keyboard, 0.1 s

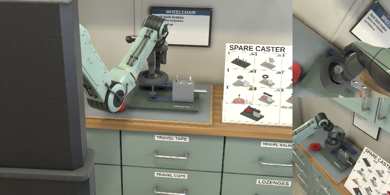R 26 753 1789, 0 100 0, 13 0 99, 71, tips 19 9 149, 31 98 150, 8 99 150, -13 51 67. Base. Camera 1788, 0 43 90, 100 0 0

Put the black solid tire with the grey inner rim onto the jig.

> x15
